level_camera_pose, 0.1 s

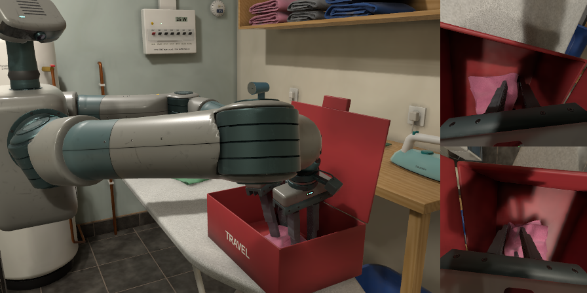R 189 457 830, 9 98 18, -89 16 -43, 36. L 145 460 919, 23 97 -1, 66 -14 74, 36. Base. Camera 1369, 0 25 97, 100 2 0
R547614458509598518411516457036 L536615480523597499566486574036 B500500500

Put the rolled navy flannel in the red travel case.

R548614458511598519411518458036 L537615480524597499565485574036
